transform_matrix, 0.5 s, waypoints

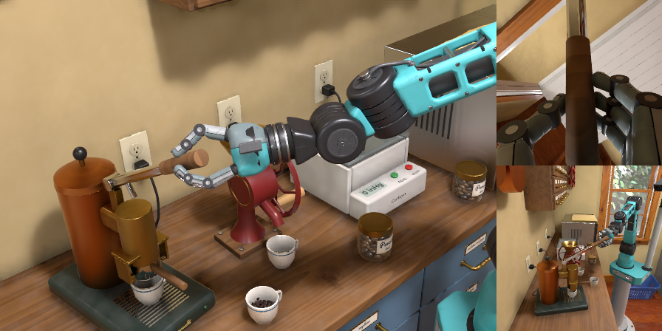R 564 86 398, 97 20 -11, -20 50 -84, 15, tips 0 -15 121, 19 17 123, 0 15 123, -19 10 121. Camera 360 812 830, 13 -85 -51, -99 -11 -6
matrix: 0.116 -0.196 0.974 0.564 -0.840 0.504 0.201 0.086 -0.531 -0.841 -0.106 0.398; gripper: 0.015; thumb: 0.000 -0.015 0.121; index: 0.019 0.017 0.123; middle: 0.000 0.015 0.123; ring: -0.019 0.010 0.121

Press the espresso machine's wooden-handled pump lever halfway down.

matrix: 0.124 -0.176 0.977 0.560 -0.846 0.496 0.197 0.085 -0.519 -0.850 -0.088 0.393; thumb: 0.000 -0.015 0.120; index: 0.019 0.017 0.122; middle: 0.000 0.015 0.122; ring: -0.019 0.012 0.121
